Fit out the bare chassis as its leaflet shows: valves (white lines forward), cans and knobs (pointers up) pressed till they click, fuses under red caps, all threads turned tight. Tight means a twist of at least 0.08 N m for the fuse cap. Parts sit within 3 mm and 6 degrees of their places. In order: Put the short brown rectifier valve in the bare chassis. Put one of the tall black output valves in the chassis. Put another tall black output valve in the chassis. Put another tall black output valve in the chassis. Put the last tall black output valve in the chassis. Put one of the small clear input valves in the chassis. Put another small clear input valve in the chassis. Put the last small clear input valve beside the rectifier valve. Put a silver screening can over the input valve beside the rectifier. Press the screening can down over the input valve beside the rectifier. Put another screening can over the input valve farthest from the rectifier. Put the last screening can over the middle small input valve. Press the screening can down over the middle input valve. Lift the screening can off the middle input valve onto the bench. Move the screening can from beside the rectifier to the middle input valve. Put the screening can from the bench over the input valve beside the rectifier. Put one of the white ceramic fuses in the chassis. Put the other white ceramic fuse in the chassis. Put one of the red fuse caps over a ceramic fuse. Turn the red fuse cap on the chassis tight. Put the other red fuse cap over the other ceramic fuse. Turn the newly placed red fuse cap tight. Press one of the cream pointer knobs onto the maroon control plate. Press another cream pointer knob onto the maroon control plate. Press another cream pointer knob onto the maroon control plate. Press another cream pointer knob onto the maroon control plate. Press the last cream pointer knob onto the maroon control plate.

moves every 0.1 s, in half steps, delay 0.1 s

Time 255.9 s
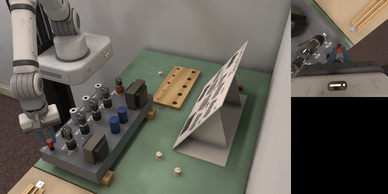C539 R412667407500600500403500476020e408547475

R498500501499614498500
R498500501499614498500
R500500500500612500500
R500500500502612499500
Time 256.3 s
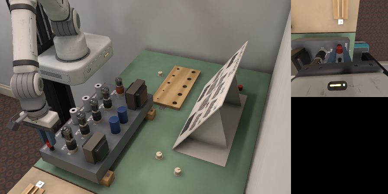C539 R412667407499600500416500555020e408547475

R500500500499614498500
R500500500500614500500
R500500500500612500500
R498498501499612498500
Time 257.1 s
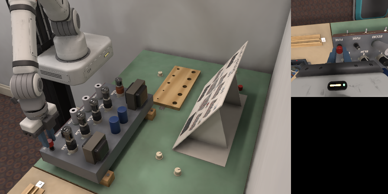C539 R412667407500600501560499580020e407547475

R500498500500608500500
R500500500500584500500
R500500500500554500500
R500500500500526500500
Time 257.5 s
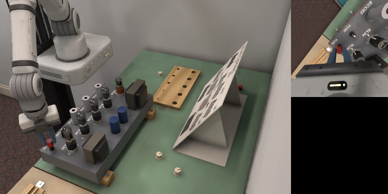C539 R412667407501600501595499531020e407547475

hold
hold
R500500500500500500510
hold
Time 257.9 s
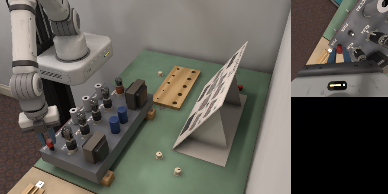C539 R412667407501600500596499527022e407547475

hold
hold
R498500501500496500500
R498500501500484500500
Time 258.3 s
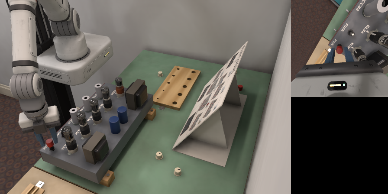C539 R412667407501600500596499528030e407547475

R500500500500466500500
R500500500500434500500
R500500500500404500500
R500500500500390500500
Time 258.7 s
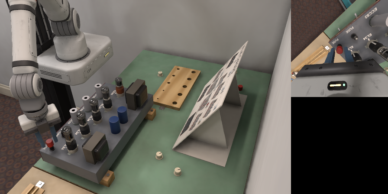C539 R412667407500600501574499567030e407547475

R500498500500388500500
R500498500500388500500
R500500500500388500500
R500500500500386500500
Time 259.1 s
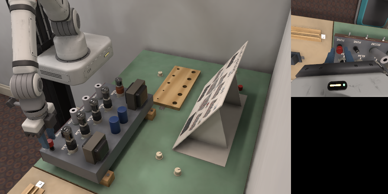C539 R412667407500600501502499600030e407547475

R500500500500386500500
R500500500500388500500
R500500500500388500500
R500500500500388500500
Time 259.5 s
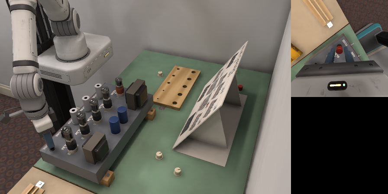C539 R412667407500600500429500570030e407547475

R500500500500388500500
R500500500500388500500
R500500500500386500500
R500498500500386500500
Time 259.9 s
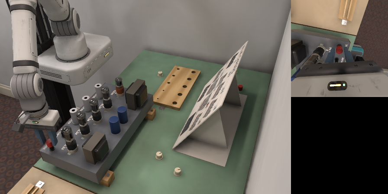C539 R412668407500600500400500496030e407547475

R500498500500388500500
R500500500500388500500
R500500500500388500500
R500500500500388500500
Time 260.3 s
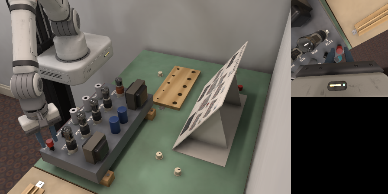C539 R412667407500600500435500424030e407547475

R500500500500388500500
R500500500500386500500
R500500500500386500500
R500500500500388500500
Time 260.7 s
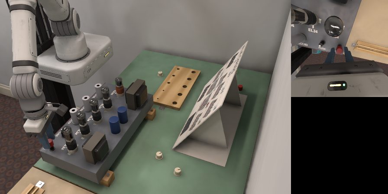C539 R412667407500600500511500401030e407547475

R500500500500392500500
R500500500500418500500
R500498500499448498500
R500498500499474498500
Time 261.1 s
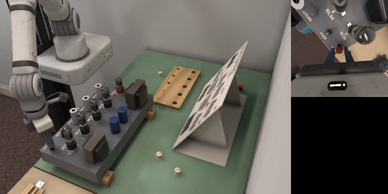C539 R412667407501600500565500424030e407547475

R498500501
hold
R500500500500500500484
hold
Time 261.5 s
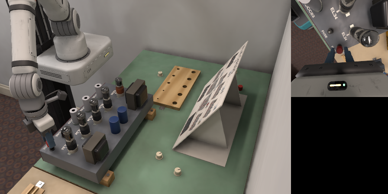C539 R412667407501600500568499427030e407547475

hold
hold
R500500500500504500500
R500500500500516500500
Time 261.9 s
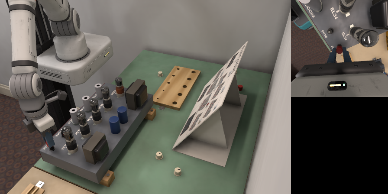C539 R412667407501600500568499426020e407547475

R500500500500534500500
R500500500500566500500
R500500500500596500500
R500500500500610500500
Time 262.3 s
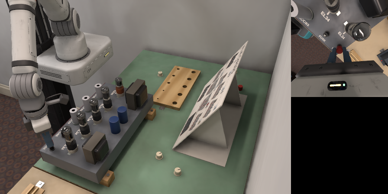C539 R412667407501600500529500404020e407547475

R500500500500612500500
R500500500500612500500
R500500500502614499500
R500500500502614499500
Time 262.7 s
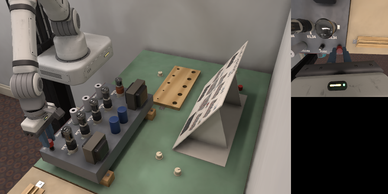C539 R412667407501600500450500413020e407547475

R500500500500612500500
R500500500500612500500
R500500500502614499500
R500500500502614499500
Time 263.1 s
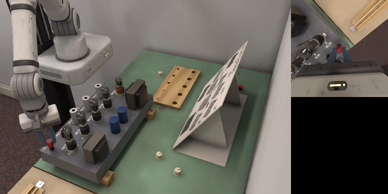C539 R412667407500600500403500477020e407547475

R500498500500612500500
R500498500500612500500
R500498500499612498500
R500498500499614498500
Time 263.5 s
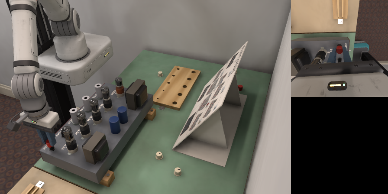C539 R412668407500600500416500555020e408547475

R498498501500614500500
R498498501500612500500
R498498501500612500500
R498498501500614500500
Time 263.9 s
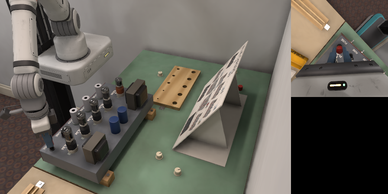C539 R412668407500600501483499599020e408547475

R498498501500614500500
R498498501500612500500
R498498501500612500500
R498498501500614500500
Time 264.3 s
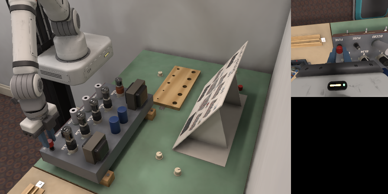C539 R412668407500600501560499580020e407548475

R498498501500608500500
R498498501500582500500
R498500501500554500500
R498500501501526502500
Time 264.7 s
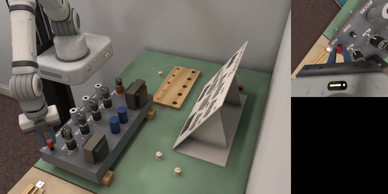C539 R412668407501600500595499531020e407547475

R498500501501508502500
hold
hold
R498500501500500500510
hold
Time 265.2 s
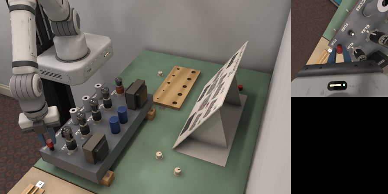C539 R412668407501600501596499527020e407548475

hold
hold
R500500500500492500500
R500500500500476500500
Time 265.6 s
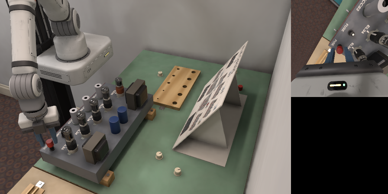C539 R412668407501600501596499527030e407548475

R500500500498448501500
R500500500498418501500
R501498502500396500500
R500498500500388500500
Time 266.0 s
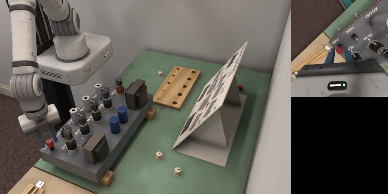C539 R412668407500600500575500566030e407547475

R502500499500388500500
R500500500500388500500
R500500500500388500500
R500500500500388500500
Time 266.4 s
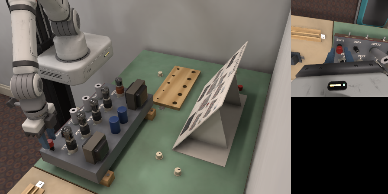C539 R412668407500600500503500600030e407547475

R500500500500386500500
R500500500500386500500
R500500500500388500500
R500498500498388501500
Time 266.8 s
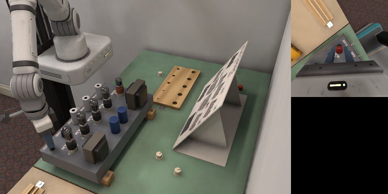C539 R412668407500600500429500570030e407547475

R500500500498388501500
R500500500500388500500
R500500500500388500500
R500498500500386500500
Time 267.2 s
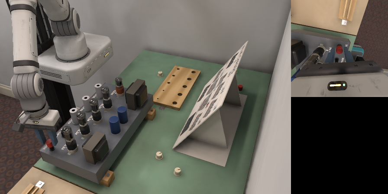C539 R412668407500600500400500497030e407547475

R500498500500386500500
R500500500500388500500
R500500500500388500500
R500500500500388500500
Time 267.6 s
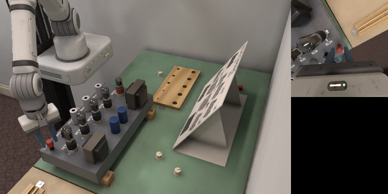C539 R412668407501600500434500425030e407547475

R500500500498388501500
R498500501498388501500
R500500500500386500500
R500500500500386500500
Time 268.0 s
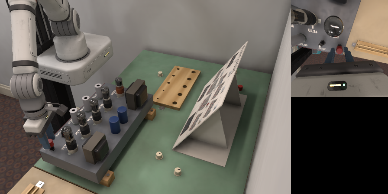C539 R412668407501600500509500400030e407547475

R500500500500404500500
R500498500500432500500
R500498500500462500500
R500500500500484500500
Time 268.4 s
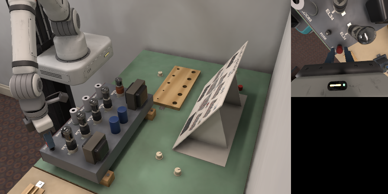C539 R412667407501600500565500424030e407547475

hold
hold
R500500500500500500484
hold
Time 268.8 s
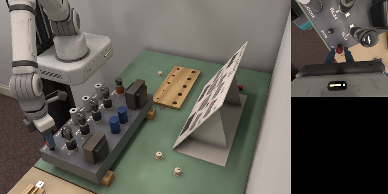C539 R412668407501600500568500427030e407547475

hold
hold
hold
hold
R500500500500510500500
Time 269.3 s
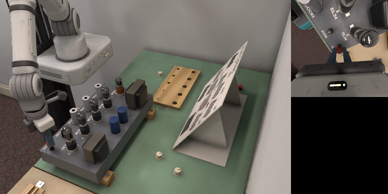C539 R412668407501600500568500427020e407547475

R500500500500524500500
R500500500500550500500
R500500500500582500500
R500500500500604500500
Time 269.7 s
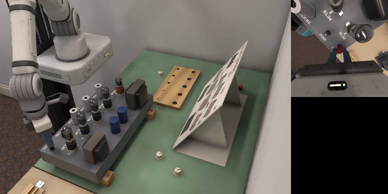C539 R412668407501600500538500407020e407547475

R500500500500612500500
R500500500500614500500
R500500500500612500500
R500500500500612500500
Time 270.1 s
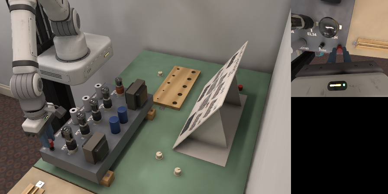C539 R412668407500600500459500409020e407547475

R500500500500614500500
R500500500500614500500
R500500500502612499500
R500500500502612499500
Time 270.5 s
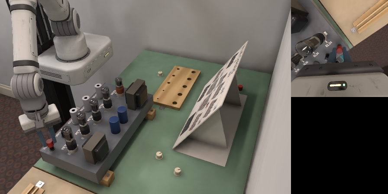C539 R412668407500600500405500468020e407547475

R500500500500614500500
R500500500500614500500
R500500500500612500500
R500500500500612500500
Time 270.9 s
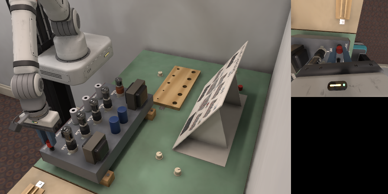C539 R412668407500600500412500547020e408547475

R498500501500612500500
R498500501499614498500
R498498501500614500500
R498498501500612500500
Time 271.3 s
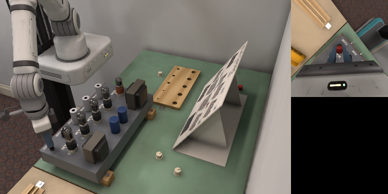C539 R412668407500600500474500597020e407547475

R498498501500612500500
R498498501500614500500
R498498501500614500500
R498498501500612500500
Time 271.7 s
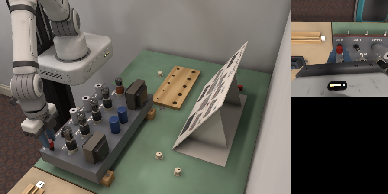C539 R412668407500600500552499585020e407547475

R498498501500612500500
R500500500500598500500
R500500500500572500500
R500500500500542500500
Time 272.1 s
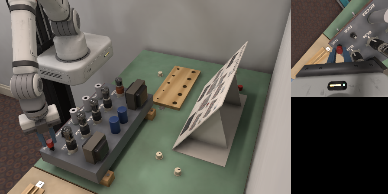C539 R412668407500600500594499534021e407547475

hold
hold
hold
R499500498500502500514
hold
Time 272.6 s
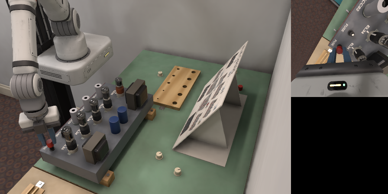C539 R412668407501600500596499527020e407547475

hold
hold
R501500502
hold
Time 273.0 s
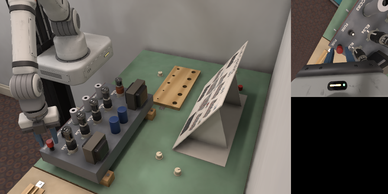C539 R412668407500600500596499526034e407548475

R500500500
hold
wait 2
R501484502
R504466502500498500503
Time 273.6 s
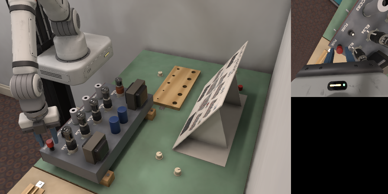C539 R412667407500600500596499526034e407547476

R512440512500496500500
R525422525498492501500
R544420541496482500500
R561428557496470500500
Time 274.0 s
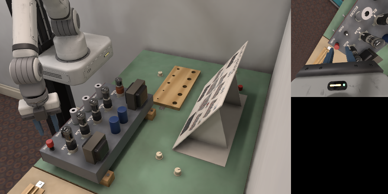C539 R417653412500600499594500533037e409539486

R573444566496464500500
R577454568494464501500
R581464570493462500500
R582470572493460500500
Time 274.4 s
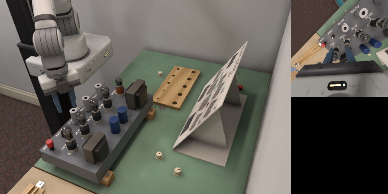C539 R433642426500600494582503557037e414530502

R584478573492458502500
R586482572493458504500
R587486573493458504500
R587488573493456504500
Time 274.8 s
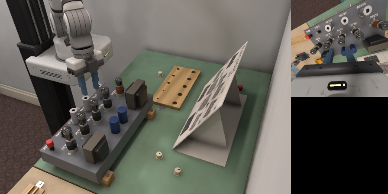C539 R450639441500599488561509579037e417526515

R588490571491454505500
R589494570491454505500
R589496570491454505500
R591498568493452507500
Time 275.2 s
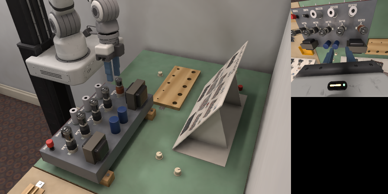C539 R469637456501598482531517593037e420525523

R591500568491452508500
R593502567492452510500
R593504567492452510500
R594508565490452511500
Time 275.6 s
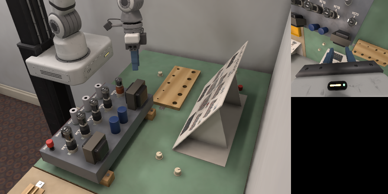C539 R488637470501597475496525597037e426525527

R594510565490452511500
R595510564491452512500
R594512562491454512500
R595514559491454515500
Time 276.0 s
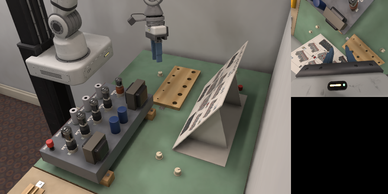C539 R508639484502595469461530587037e438528529

R597516558491454515500
R597518558491454515500
R597520555491456515500
R598522553491456515500
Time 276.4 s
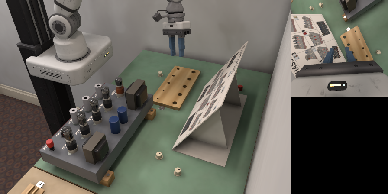C539 R528643496502593462431529567037e453535532

R599524550490456518500
R599526547490458518500
R599530543492460517500
R600534537492462517500
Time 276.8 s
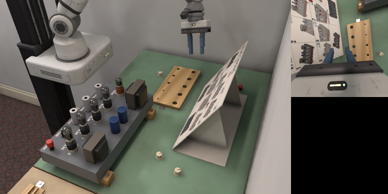C539 R549648506502590457411522540037e470546537

R601538534491462515500
R600540530491464515500
R600544521492466517500
R600550514492466517500
